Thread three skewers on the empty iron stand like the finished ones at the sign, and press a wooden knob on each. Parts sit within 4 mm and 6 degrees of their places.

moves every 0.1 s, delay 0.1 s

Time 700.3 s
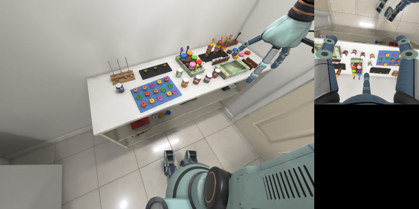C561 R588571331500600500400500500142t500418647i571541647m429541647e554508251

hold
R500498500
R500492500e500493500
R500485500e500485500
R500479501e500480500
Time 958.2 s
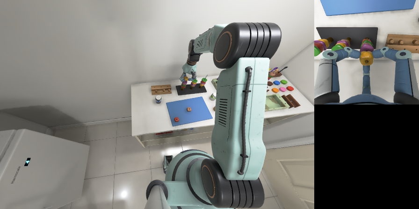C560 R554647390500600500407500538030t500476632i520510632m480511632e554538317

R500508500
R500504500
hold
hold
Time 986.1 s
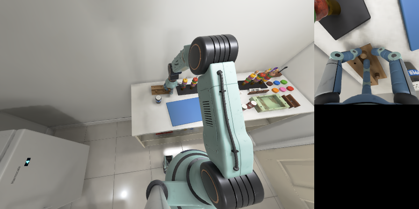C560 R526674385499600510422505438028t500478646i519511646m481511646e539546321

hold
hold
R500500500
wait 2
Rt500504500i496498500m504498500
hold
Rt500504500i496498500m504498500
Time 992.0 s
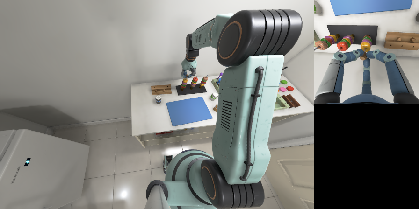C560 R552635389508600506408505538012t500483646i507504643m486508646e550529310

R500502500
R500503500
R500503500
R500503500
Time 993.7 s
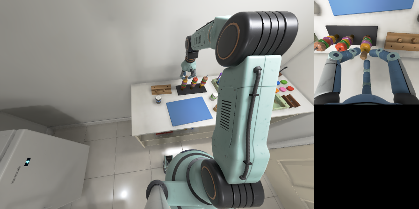C560 R552638389508600506408505538034t500472646i517510644m477514647e550530310

Ri507504501
hold
hold
hold
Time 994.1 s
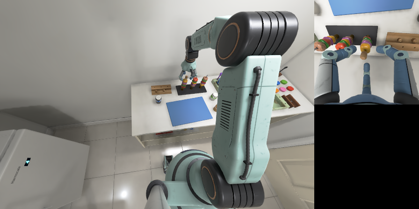C560 R552638389508600506408505538055t500464646i530518646m469518646e550530310

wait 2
R501501501499500501500
R503502502498500503500
R505504504497500505500
R505506505496500506500
R504510503497500504500
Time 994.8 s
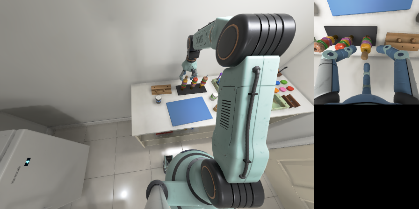C560 R553638390504600503408502538055t500464646i531518646m469518646e552532312

R502512501
R500516500
R500521500
R500525500
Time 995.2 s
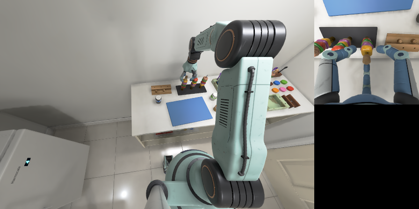C560 R554644390500600501408500538055t500464646i531518646m469518646e553536315

R500527500
R500525500
R500522500
R500517500
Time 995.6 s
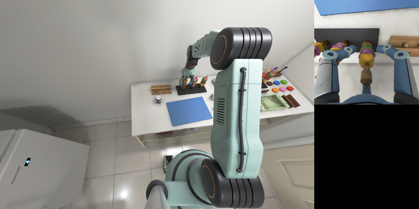C560 R554655390500600501408500538055t500464646i531518646m469518646e553541319

R500512500
R500509500
R500508500
R500510499499500500500
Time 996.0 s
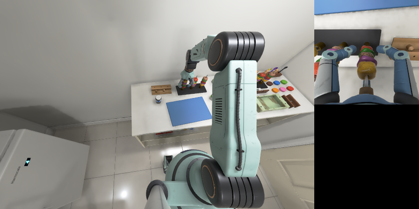C560 R554660391500600501408500538055t500464646i531518646m469518646e553544321

R500513499
R500514500
R500515500
R500516499
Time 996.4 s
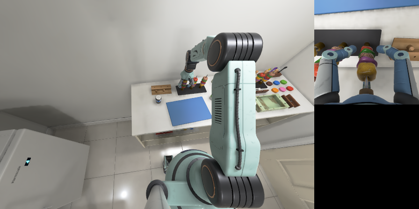C560 R554661391500600501408500538055t500464646i531518646m469518646e554545322

hold
R500513499
R500509500
R500503500
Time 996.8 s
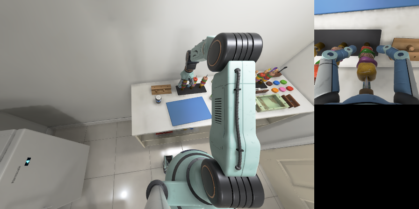C560 R554661391500600501408500538055t500464646i531518646m469518646e554545322

R500497500
R500489500
R500480500
R500471500
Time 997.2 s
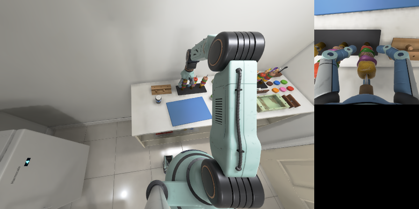C560 R554658390500600500408500538055t500464646i531518646m469518646e553543320

R500465500
R500462500
R500463499
R500469499
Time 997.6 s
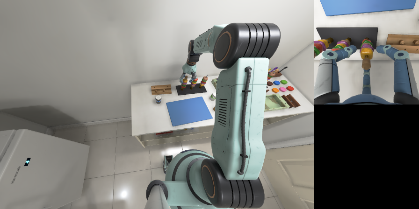C560 R554644390500600500408500538055t500464646i531518646m469518646e553536316

R500477500
R500485500
R500492500
R500497500
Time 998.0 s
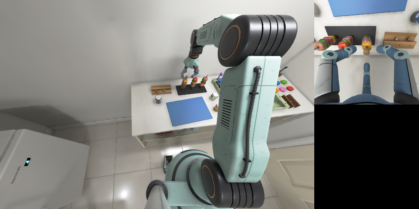C560 R554633390500600500408500538055t500464646i531518646m469518646e553532312

hold
hold
hold
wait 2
R496496499500496500500t500512500i490494500m510494500
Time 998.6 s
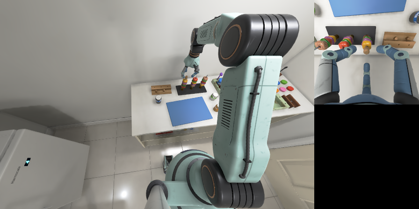C560 R554633390500600500408500538055t500464646i531518646m469518646e553532312

R491491498501493500500
R483489497501490500500t500512500i490494500m510494500
R477491496501486500500t500503499i496498499m504498499
R471500496501483499500t500506498i492496497m508495497
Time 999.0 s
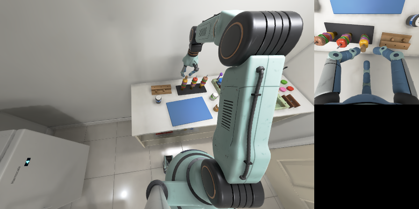C560 R550629390500600501404500529034t500475647i522513647m478513647e552530310

R469510496502482499500t500501499i498499499m502499499
R470519495502481500500t500504499i495497498m505497498
R474525495501481500500t500504499i495497498m505497498
R476529496501481500500t500499501i501500501m499500501
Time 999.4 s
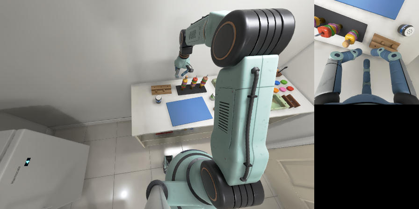C560 R537633388501600504400501503024t500479645i517510645m483510645e546529309

R477530497502481499500t500501500i498499500m502499500
R478530496502481499500t500497502i505503503m496502503
R479530496502482500500
R479530497502481500500
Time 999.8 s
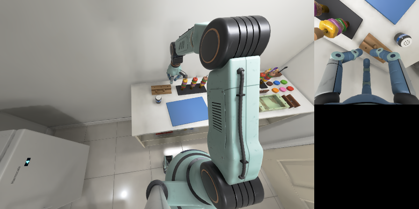C560 R527646386501600506403502474021t500480645i515509645m484509645e541533312

R480531497501481500500
R481529497501483500500
R484527497502484500500
R489522498502487499500
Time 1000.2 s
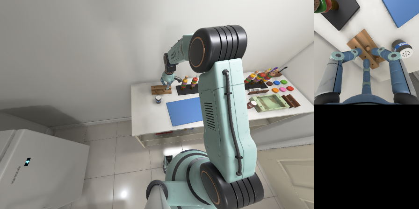C560 R519659385499600508414503450027t500478647i519511647m482510647e536539316

R493517499501491499500
R496512499500495500500
R499508500
R500504500
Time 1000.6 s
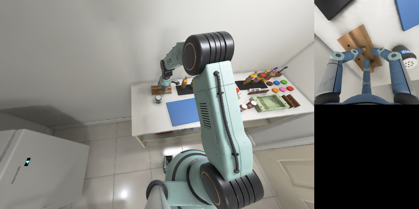C560 R515666384499600509422505437027t500478647i519511647m482511647e533543318

hold
hold
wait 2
R501504500501499500500
R502509501
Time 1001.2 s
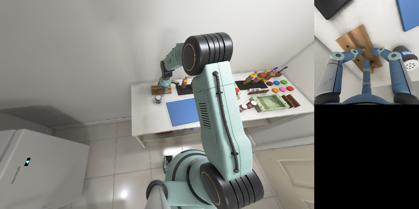C560 R515667384498600509422504437027t500478647i519511647m482511647e533544319

R502514500
R501517500
R500513500
R500507500
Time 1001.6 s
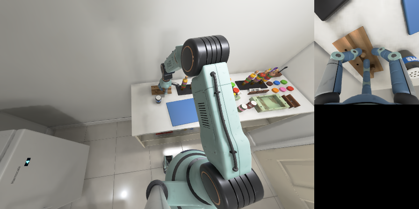C560 R515673384498600510423505437027t500478647i519511647m482511647e533547321

R500503500
hold
hold
hold
